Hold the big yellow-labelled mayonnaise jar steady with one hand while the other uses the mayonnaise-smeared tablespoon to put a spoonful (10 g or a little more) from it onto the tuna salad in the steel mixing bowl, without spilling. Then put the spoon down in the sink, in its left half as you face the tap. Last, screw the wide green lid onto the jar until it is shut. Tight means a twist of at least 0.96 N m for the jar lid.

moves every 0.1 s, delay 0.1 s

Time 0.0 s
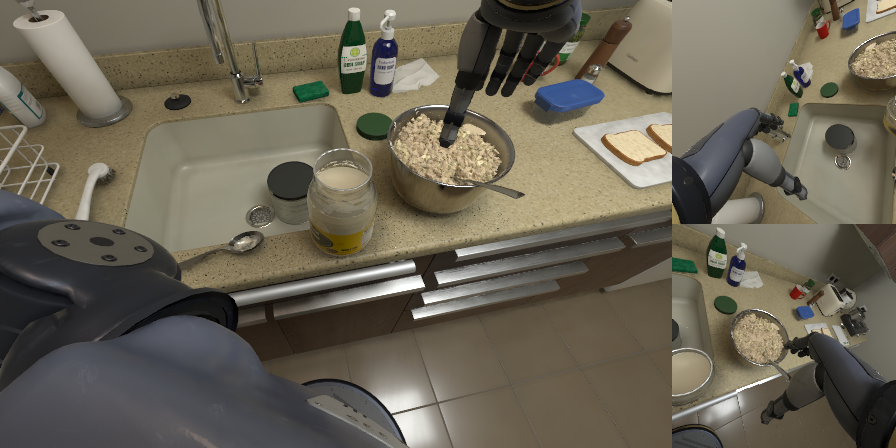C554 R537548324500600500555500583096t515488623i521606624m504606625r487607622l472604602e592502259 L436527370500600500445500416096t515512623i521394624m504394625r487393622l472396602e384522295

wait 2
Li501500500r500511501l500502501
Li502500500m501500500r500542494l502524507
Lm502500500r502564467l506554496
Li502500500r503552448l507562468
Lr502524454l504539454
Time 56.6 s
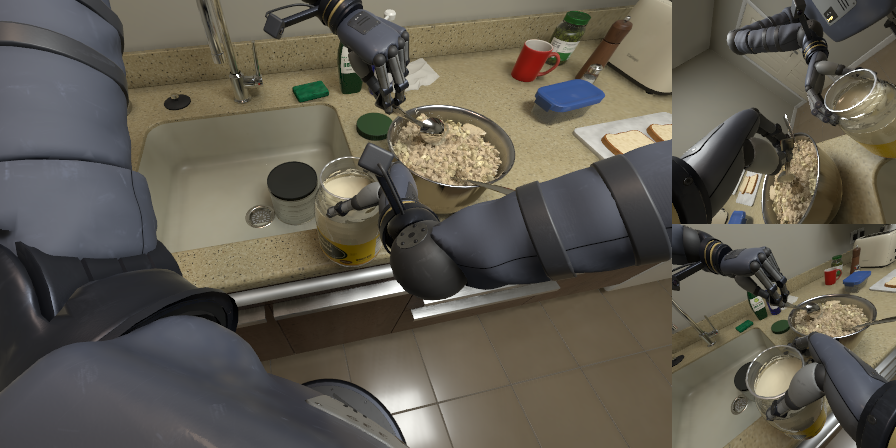C554 R508588330440562551563498578089t509493624i519594626m504599625r487602623l473593608e581511272 L522572362542589483450538578000t514460623i522448625m506448625r490457556l478458551e440513340

R499501499
hold
hold
R499500499
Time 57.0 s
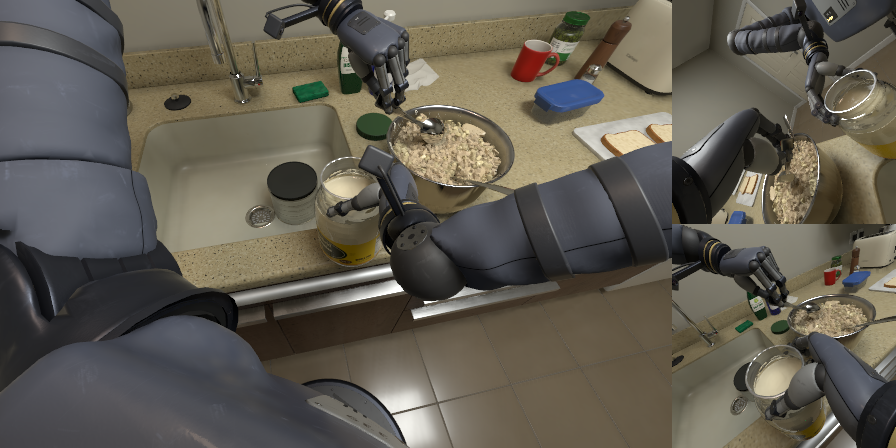C554 R508588330440562551563498577089t510493624i520594626m504599625r488602623l473592608e581511272 L522572363542589483450538578000t514460623i522448625m506448625r490457556l478458551e440513340

hold
hold
hold
hold
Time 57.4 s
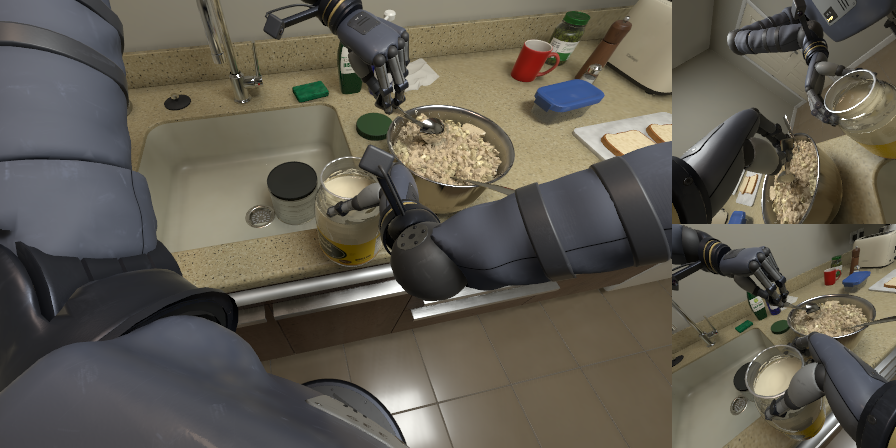C554 R508588330440562551563498577089t511493624i520594626m504599625r488602623l473592608e581511272 L522572363542589483450538578000t514460623i522448625m506448625r490457556l478458551e440513340

hold
hold
hold
hold
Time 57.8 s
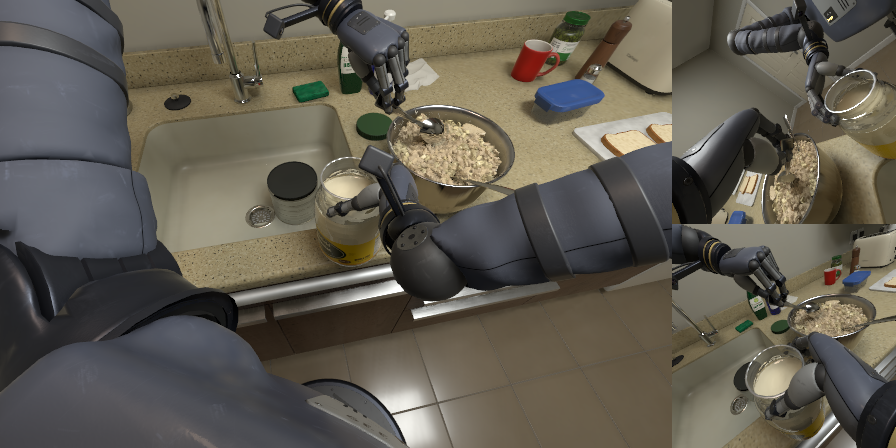C554 R508588330440562551563498577089t511493624i520594626m504599625r488602623l473592608e581511272 L522572363542589483450538578000t514460623i522448625m506448625r490457556l478458551e440513340

hold
hold
hold
hold
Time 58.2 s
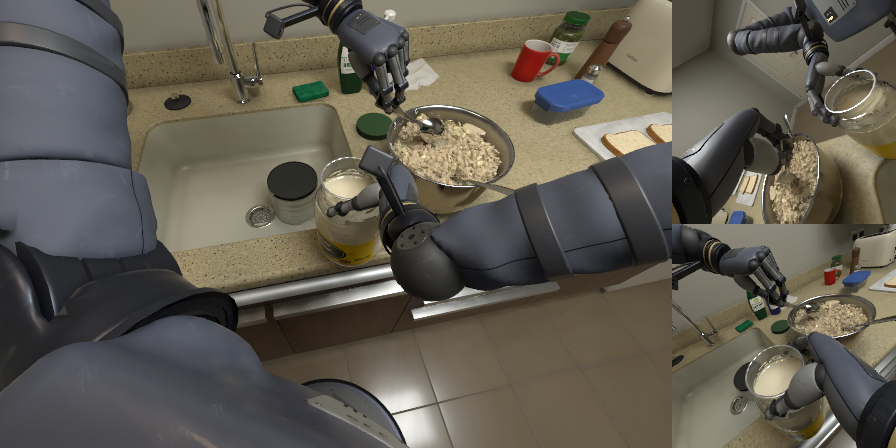C554 R508588330440562551563498577089t511493624i520594626m504599625r488602623l473592608e581511272 L522572363542589483450538578000t514460623i522448625m506448625r490457556l478458551e440513340

hold
hold
hold
hold
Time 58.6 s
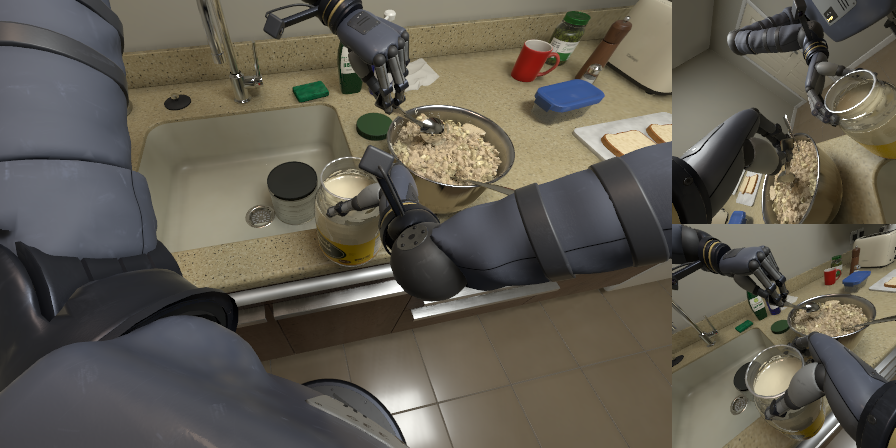C554 R508588330440562551563498577089t511493624i520594626m504599625r488602623l473592608e581511272 L522572363542589483450538578000t514460623i522448625m506448625r490457556l478458551e440513340

hold
hold
hold
hold
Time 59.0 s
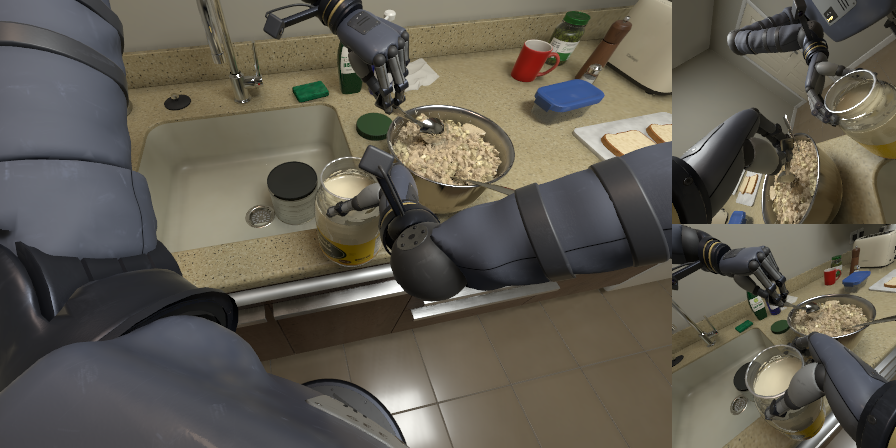C554 R508588330440562551563498577089t511493624i520594626m504599625r488602623l473592608e581511272 L522572363542589483450538578000t514460623i522448625m506448625r490457556l478458551e440513340

hold
hold
hold
hold
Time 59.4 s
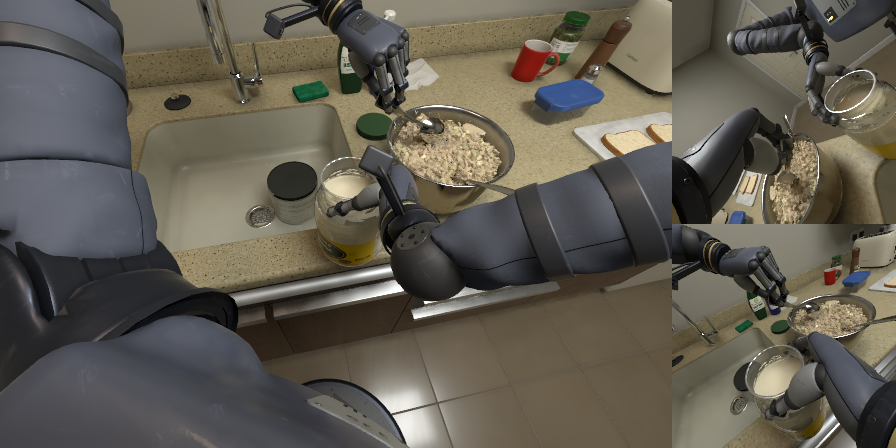C554 R508588330440562551563498577089t511493624i520594626m504599625r488602623l473592608e581511272 L522572363542589483450538578000t514460623i522448625m506448625r490457556l478458551e440513340

hold
hold
hold
hold
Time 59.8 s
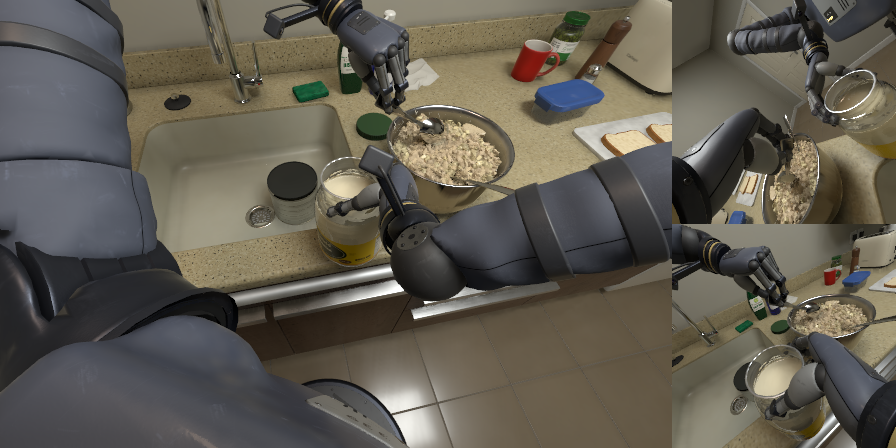C554 R508588330440562551563498577089t511493624i520594626m504599625r488602623l473592608e581511272 L522572363542589483450538578000t514460623i522448625m506448625r490457556l478458551e440513340

hold
hold
hold
hold
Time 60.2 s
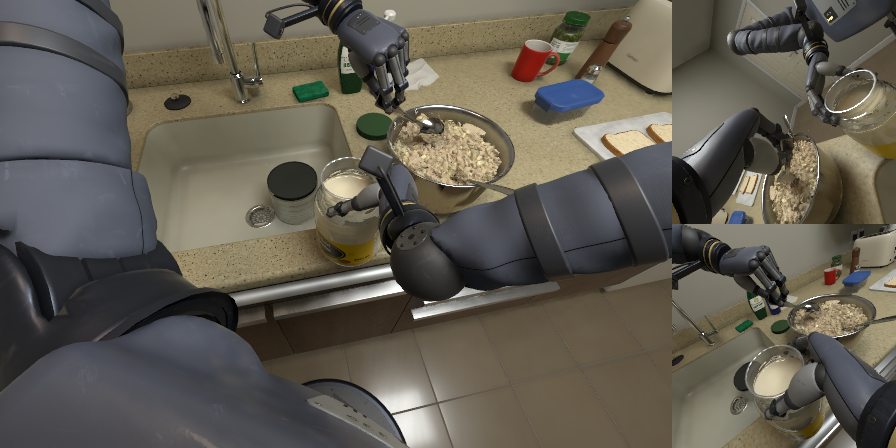C554 R508588330440562551563498577089t511493624i520594626m504599625r488602623l473592608e581511272 L522572363542589483450538578000t514460623i522448625m506448625r490457556l478458551e440513340

hold
Lt498468483i497517492
hold
hold
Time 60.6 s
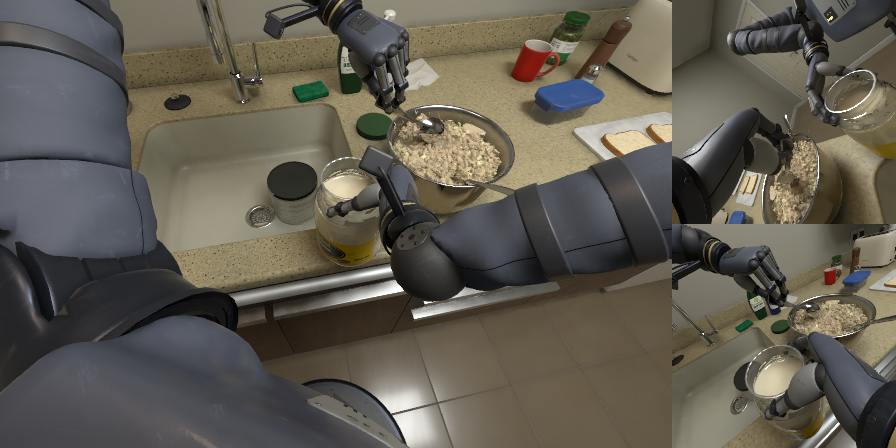C554 R508588330440562551563498577089t511493624i520594626m504599625r488602623l473592608e581512272 L522572363542589483450538578000t514460623i522448625m506448625r490457556l478458551e440513340

hold
hold
hold
hold
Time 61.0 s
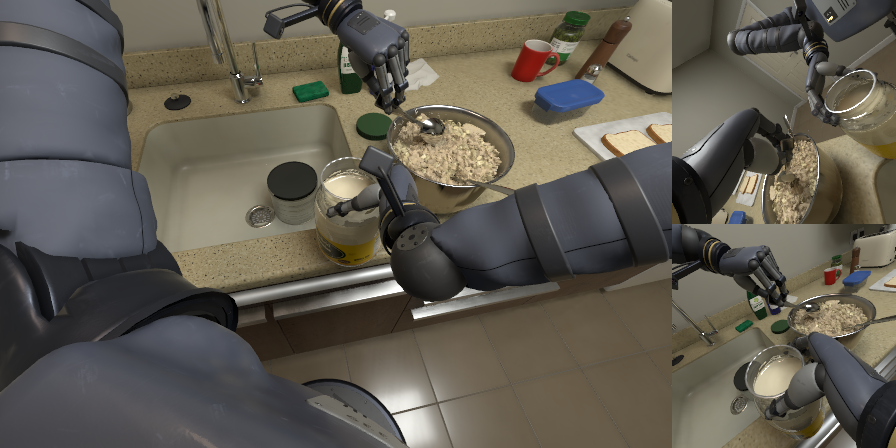C554 R508588330440562551563498577089t511493624i520594626m504599625r488602623l473592608e581512272 L522572363542589483450538578000t514460623i523448625m506448625r490457556l478458551e440513340

hold
hold
hold
hold
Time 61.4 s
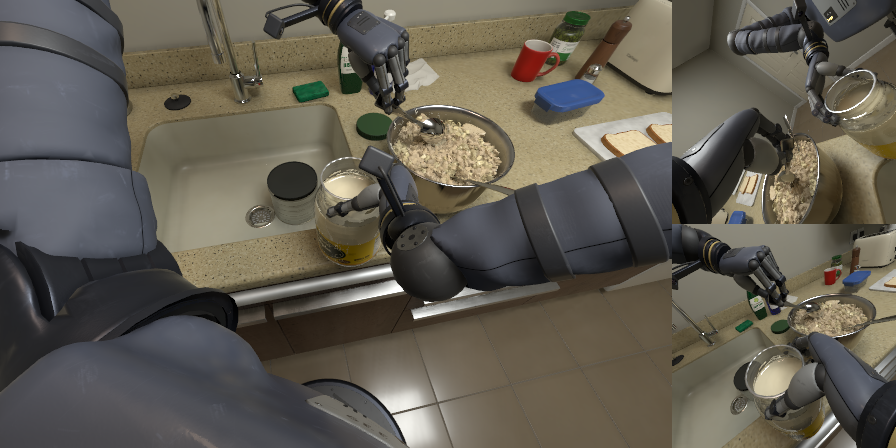C554 R508588330440562551563498577089t511493624i520594626m504599625r488602623l473592608e581512272 L522572363542589483450538578000t514460623i523448625m506448625r490457556l478458551e440513340

hold
hold
hold
hold
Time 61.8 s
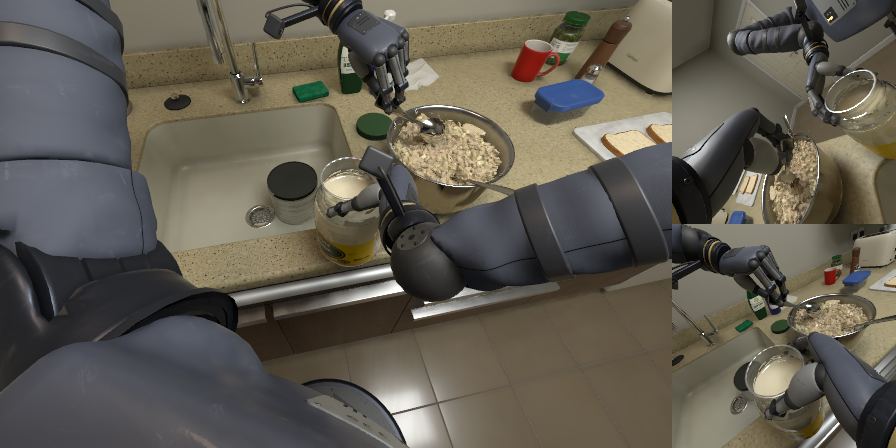C554 R508588330440562551563498577089t511493624i520595626m504599625r488602623l473592608e581512272 L522572363542589483450538578000t514460623i523448625m506448625r490457556l478458551e440513340

hold
L499482500
L499468500
L500475499
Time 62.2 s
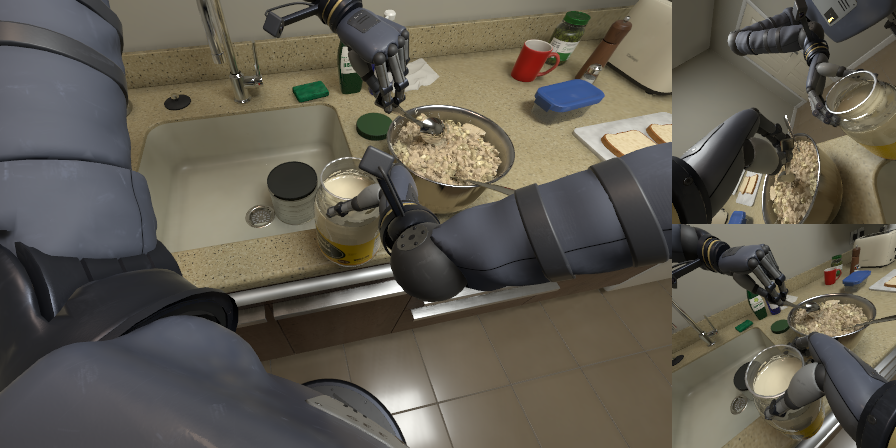C554 R508588330440562551563498578089t511493624i520594626m504599625r488602623l473592608e581512272 L522569363542589483450538578000t514460623i523448625m506448625r490457556l478458551e440512339

L500494499
L500518500
L500534500
L499525500
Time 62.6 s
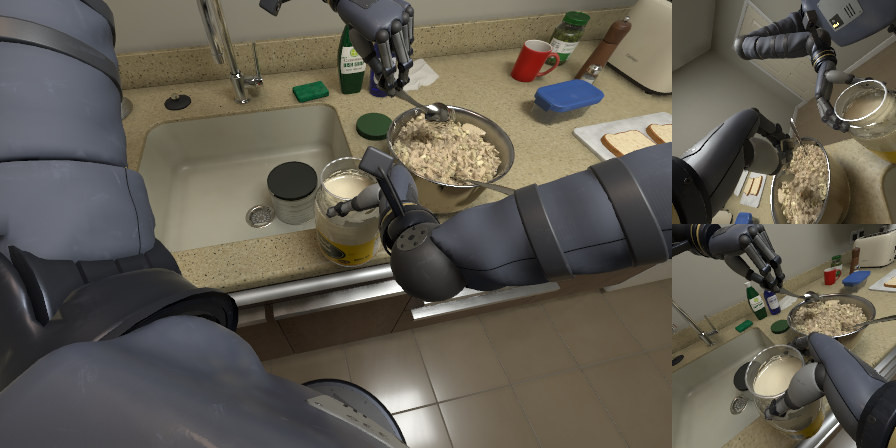C554 R508588330440562551563498577089t511493624i520595626m504599625r488602623l473592608e581512272 L522566363542589484450538578000t514460623i523448625m506448625r490457556l478458551e440511339

L499502500
L499479499
L499468499
L500476499
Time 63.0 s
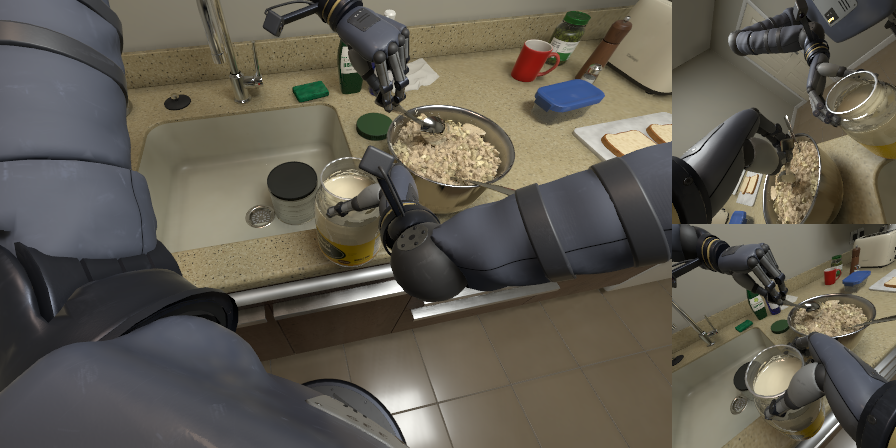C554 R508588330440562551563498577089t511493624i520595626m504599625r488602623l473592608e581511272 L522569363542589483450538578000t514460623i523448625m506448625r490457556l478458551e440512339

L500494499
L500518500
L499533501
L499524500
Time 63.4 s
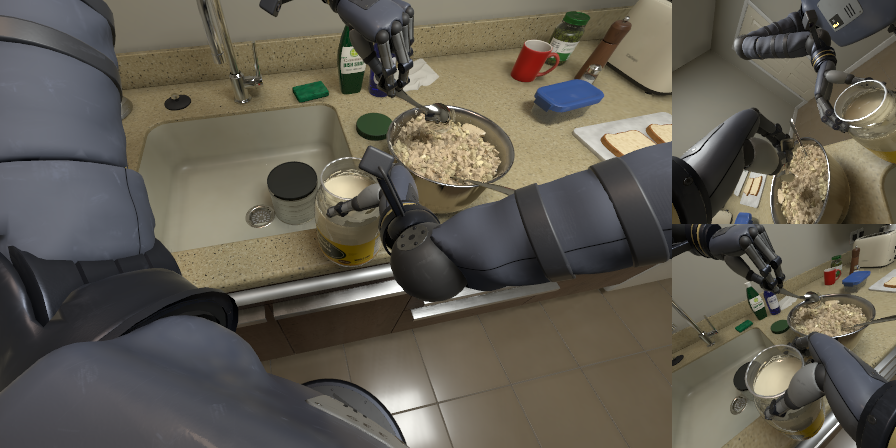C554 R508588330440562551563498577089t511493624i520594626m504599625r488602623l473592608e581511272 L522566363542589484450538578000t514460623i523448625m506448625r490457556l478458551e440511339

L499506500
L499497499
hold
hold
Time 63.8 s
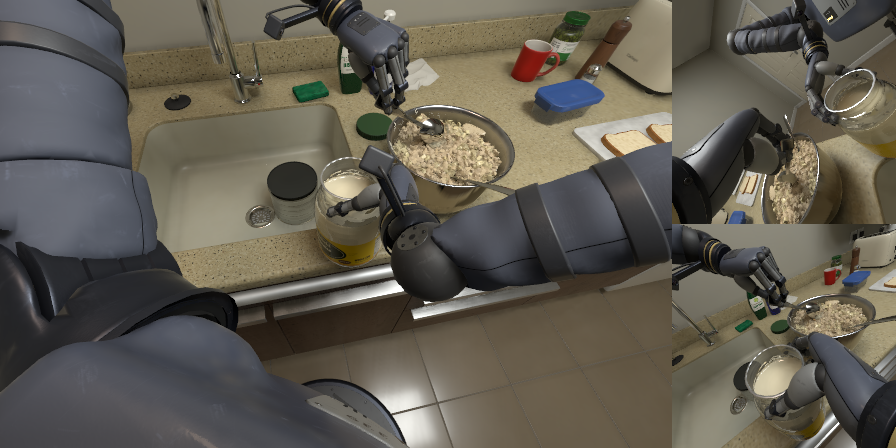C554 R508588330440562551563498577089t511493624i520594626m504599625r488602623l473592608e581511272 L522572363542589483450538578000t514460623i523448625m506448625r490457556l478458551e441513340

hold
hold
hold
L499499500
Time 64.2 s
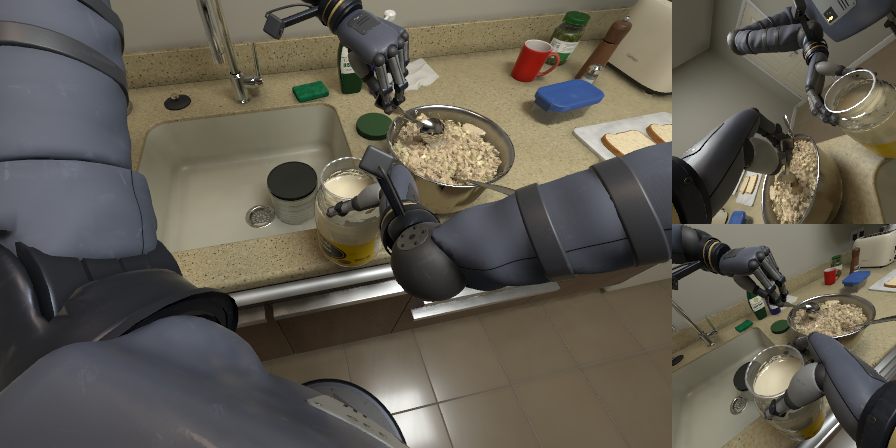C554 R508588330440562551563498577089t511493624i520594626m504599625r488602623l473592608e581511272 L522572363542589483450538578000t514460623i523448625m506448625r490457556l478458551e440513340

L499500501
hold
hold
hold
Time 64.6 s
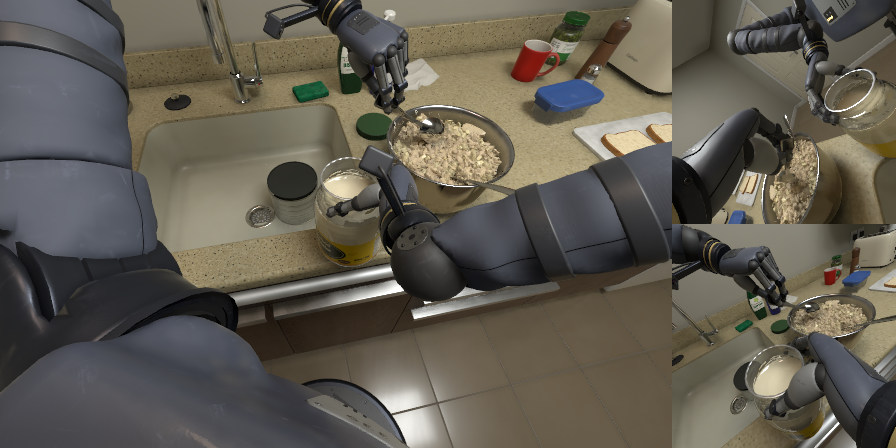C554 R508588330440562551563498577089t511493624i520595626m504599625r488602623l473592608e581511272 L522572363542589483450538578000t514460623i523448625m506448625r490457556l478458551e441513340

hold
hold
hold
hold
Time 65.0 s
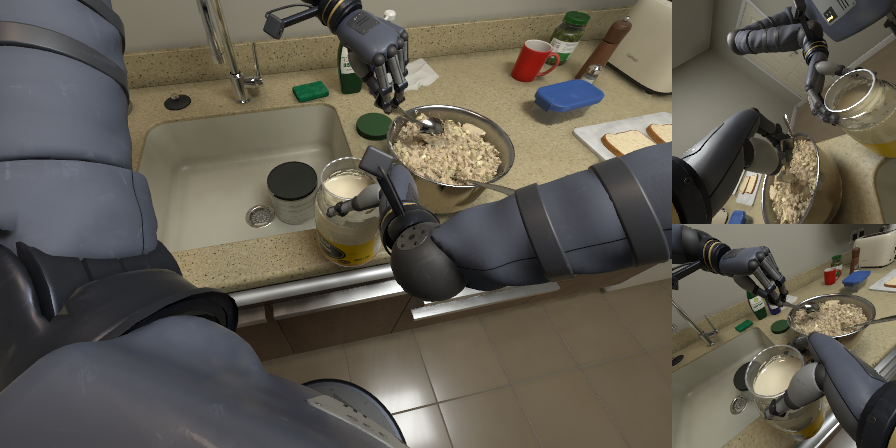C554 R508588330440562551563498577089t511493624i520595626m504599625r488602623l473592608e581511272 L522572363542589483450538578000t514460623i523448625m506448625r490457556l478458551e441513340

Lt499468483
hold
hold
hold
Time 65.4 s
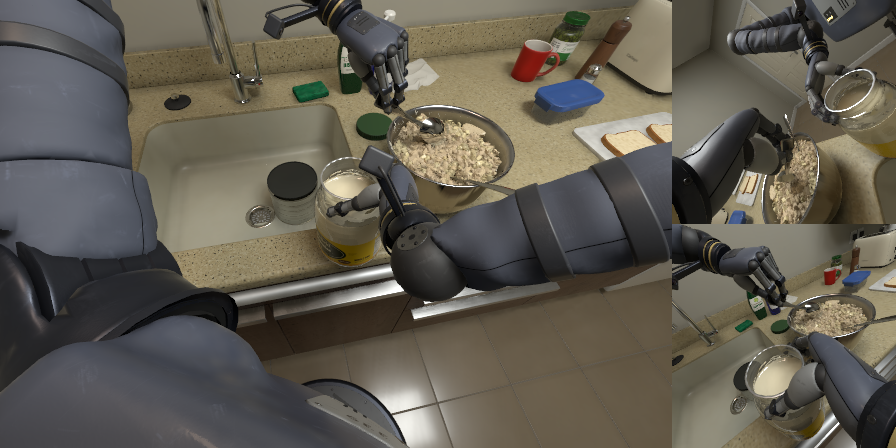C554 R508588330440562551563498577089t511493624i520595626m504599625r488602623l473592608e581511272 L522572363542589483450538578000t514460623i523448625m506448625r490457556l478458551e441513340

hold
hold
hold
hold
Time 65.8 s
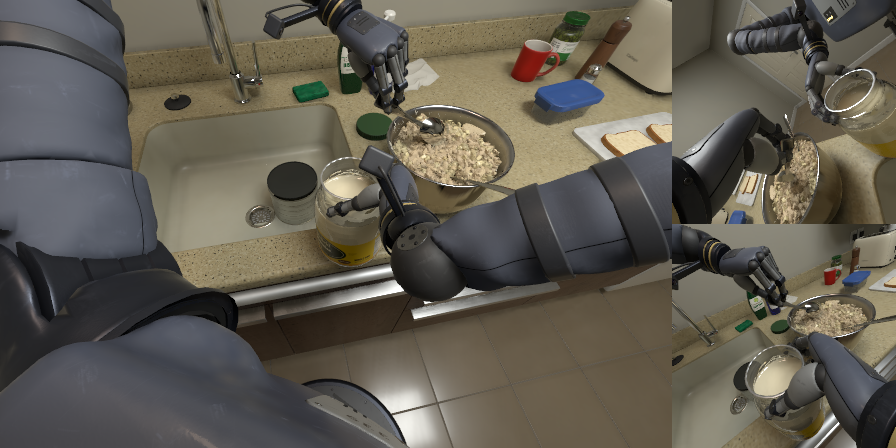C554 R508588330440562551563498577089t511493624i520595626m504599625r488602623l473592608e581511272 L522572363542589483450538578000t514460623i523448625m506448625r490457556l478458551e441513340

hold
hold
hold
hold
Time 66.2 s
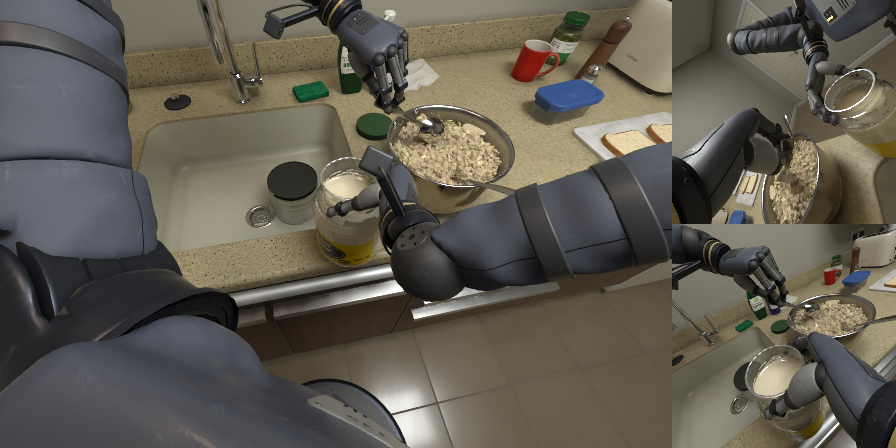C554 R508588330440562551563498577089t512493624i520595626m504599625r488602623l473592608e581511272 L522572363542589483450538578000t514460623i523448625m506448625r490457556l478458551e441513340

hold
hold
hold
hold
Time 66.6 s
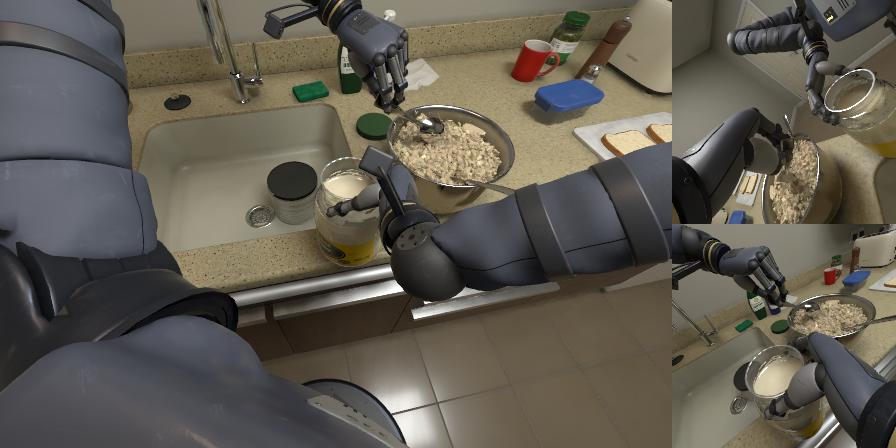C554 R508588330440562551563498577089t512493624i520595626m504599625r488602623l473592608e581511272 L522572363542589483450538578000t514460623i523448625m506448625r490457556l478458551e441513340

hold
hold
hold
hold
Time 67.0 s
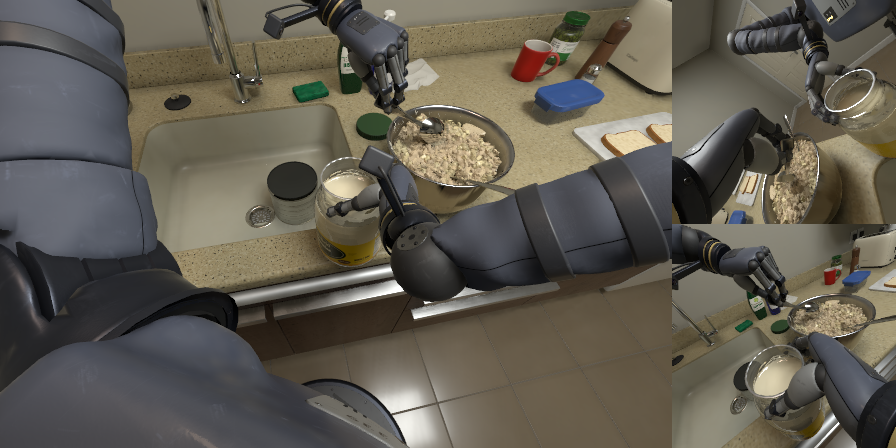C554 R508588330440562551563498577089t512493624i520595626m504599625r488602623l473592608e581511272 L522572363542589483450538578000t514460623i523448625m506448625r490457556l478458551e441513340

hold
hold
hold
hold
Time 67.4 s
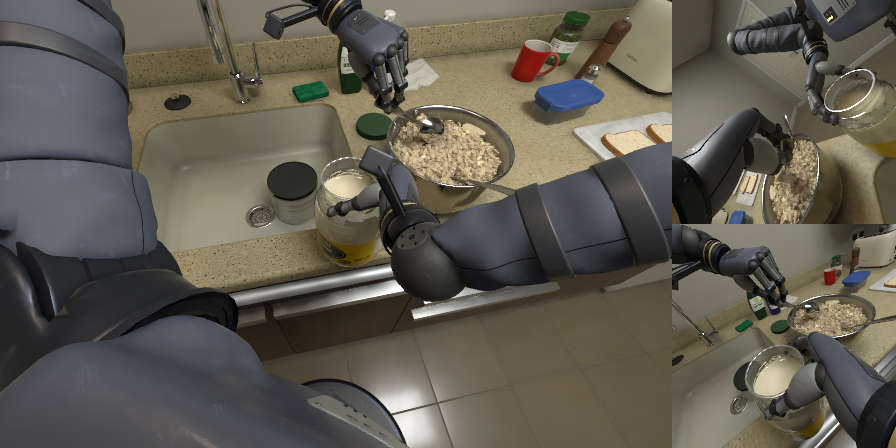C554 R508588330440562551563498577089t512493624i520595626m504599625r488602623l473592608e581511272 L522572363542589483450538578000t514460623i523448625m506448625r490457556l478458551e441513340

hold
hold
hold
hold
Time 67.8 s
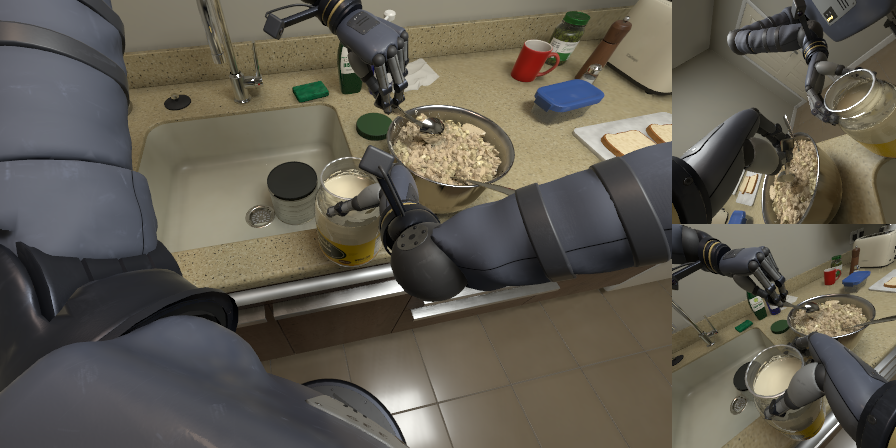C554 R508588330440562551563498577089t512493624i520595626m504599625r488602623l473592608e581511272 L522572363542589483450538578000t514460623i523448625m506448625r490457556l478458551e441513340

hold
hold
hold
hold
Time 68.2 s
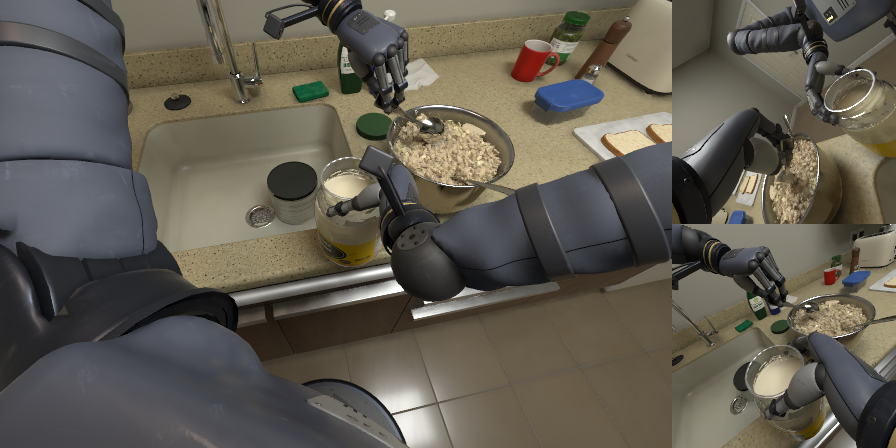C554 R508588330440562551563498577089t512493624i520595626m504599625r488602623l473592608e581511272 L522572363542589483450538578000t514460623i523448625m506448625r490457556l478458551e441513340

hold
hold
hold
Lt500469484m499521486
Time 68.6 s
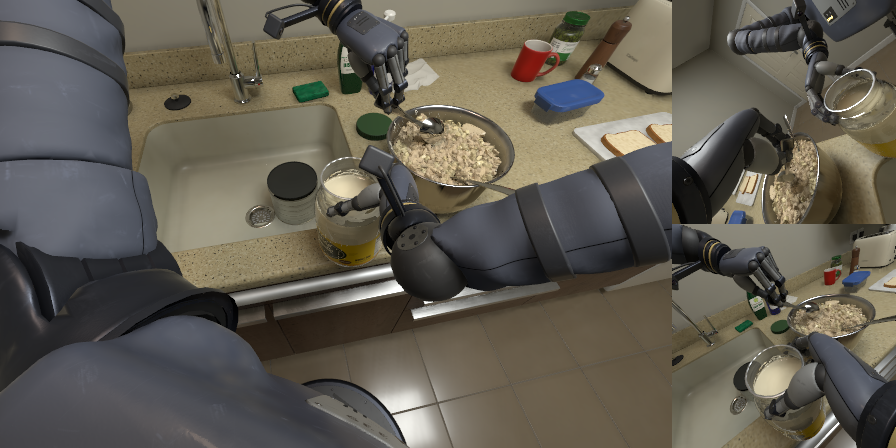C554 R508588330440562551563498577089t512493624i520595626m504599625r488602623l473592608e581511272 L522572363542589483450538578000t514460623i523448625m506448625r490457556l478458551e441513340

hold
hold
hold
hold
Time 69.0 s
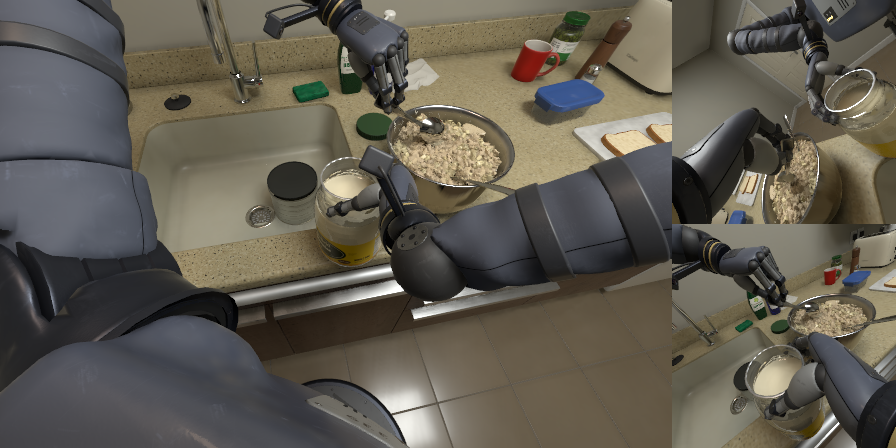C554 R508588330440562551563498577089t512493624i520595626m504599625r488602623l473592608e581511272 L522572363542589483450538578000t514460623i523448625m505449625r490457556l478458551e441513340

hold
hold
hold
hold
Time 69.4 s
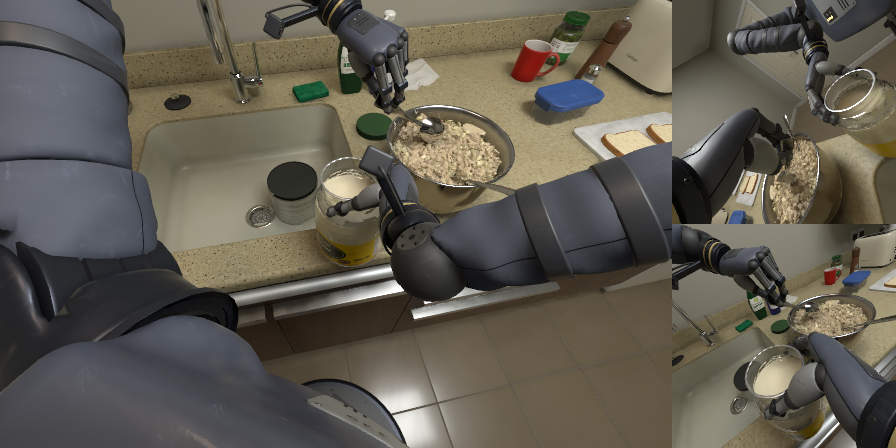C554 R508588330440562551563498577089t512493624i520595626m504599625r488602623l473592608e581511272 L522572363542589483450538578000t514460623i523448625m505449625r490457556l478458551e441513340

hold
hold
hold
hold
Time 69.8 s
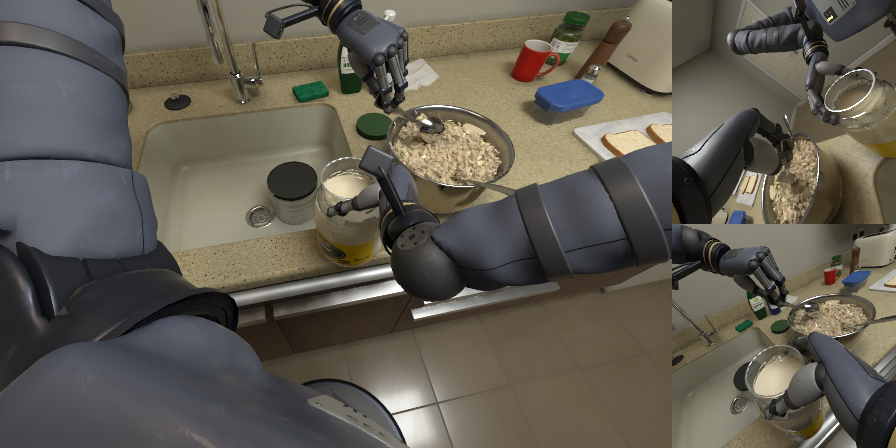C554 R508588330440562551563498577089t512493624i520595626m504599625r488602623l473592608e581511272 L522572363542589483450538578000t514460623i523448625m505449625r490457556l478458551e441513340

hold
hold
hold
hold
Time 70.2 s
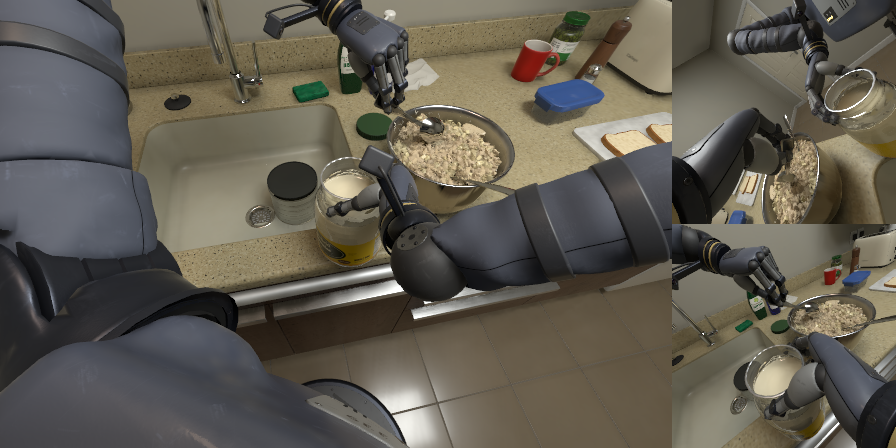C554 R508588330440562551563498577089t512493624i520595626m504599625r488602623l473592608e581511272 L522572363542589483450538578000t514460623i523448625m505449625r490457556l478458551e441513340

hold
hold
hold
hold
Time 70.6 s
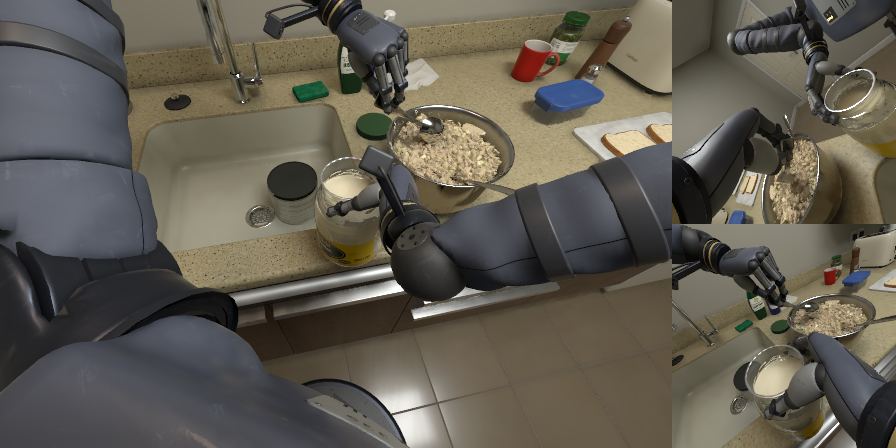C554 R508588330440562551563498577089t512493624i520595626m504599625r488602623l473592608e581511272 L522572363542589483450538578000t514460623i523448625m505449625r490457556l478458551e441513340

hold
hold
hold
hold
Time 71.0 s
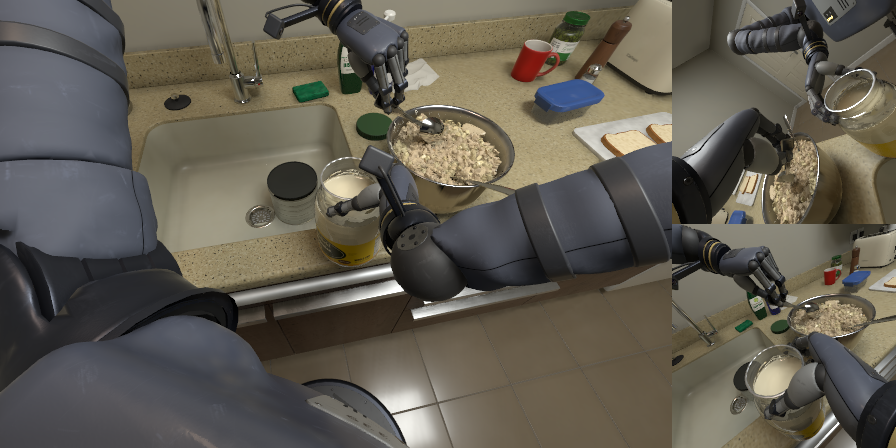C554 R508588330440562551563498577089t512493624i520595626m504599625r488602623l473592608e581511272 L522572363542589483450538578000t514460623i523448625m505449625r490457556l478458551e441513340

hold
hold
hold
hold
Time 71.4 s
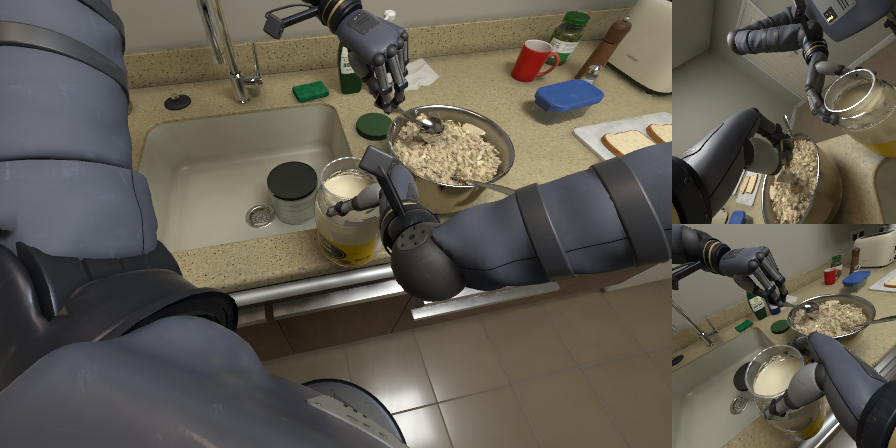C554 R508588330440562551563498577089t512493624i520595626m504599625r488602623l473592608e581511272 L522572363542589483450538578000t514460623i523448625m505449625r490457556l478458551e441513340

hold
hold
hold
hold
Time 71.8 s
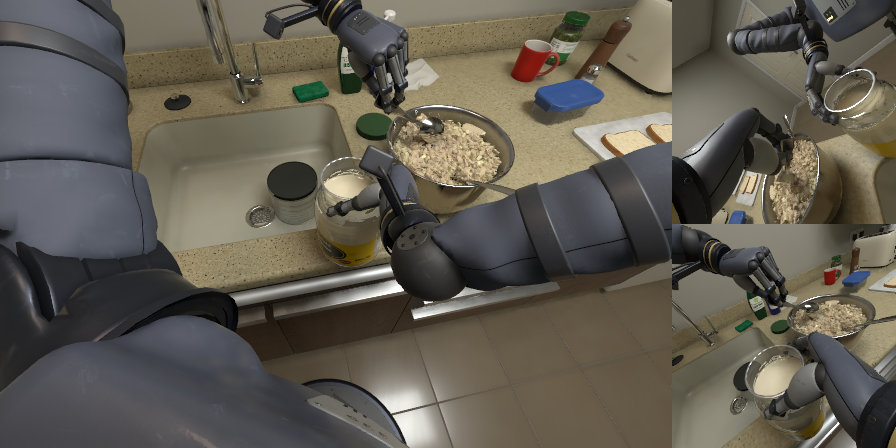C554 R508588330440562551563498577089t512493624i520595626m504599625r488602623l473592608e581511272 L522572363542589483450538578000t514460623i523448625m505449625r490457556l478458551e441513340

hold
L499480500
L499460500e496488493
L500449499e497486491
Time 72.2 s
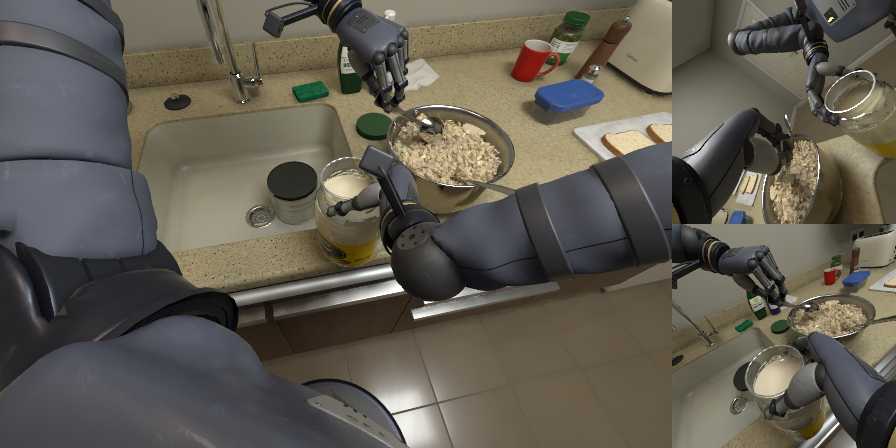C554 R508588330440562551563498577089t512493624i520594626m504599625r488602623l473592608e581511272 L522569363542589483450538578000t514460623i523448625m505449625r490457556l478458551e440512339

L499452499t499469484i496518491e496492494
L499469499e497498498
L499496500
L500539501i496515493
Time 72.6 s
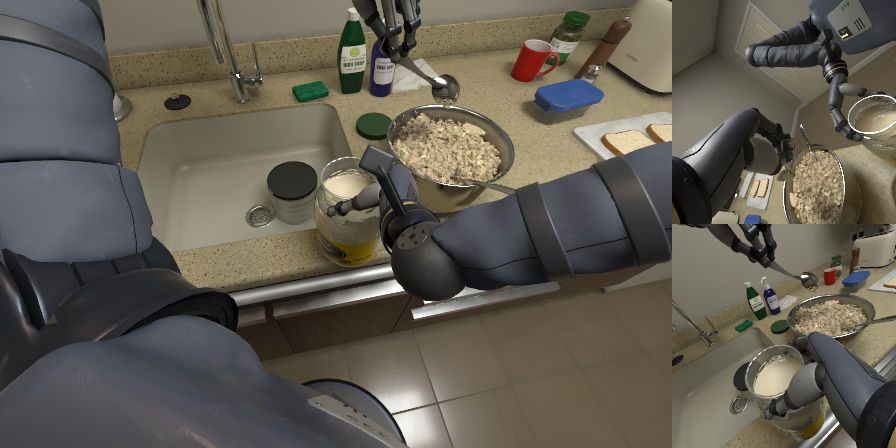C554 R508588330440562551563498577089t512493624i520595626m504599625r488602623l473592608e581511272 L522550363542589484450538578000t514461624i524449625m505449625r490457556l478458551e439508337

L500566501
L499534500i495512494m499520486
L499482500t500467484i494507497m499521486
L499453499t501467483i495508496
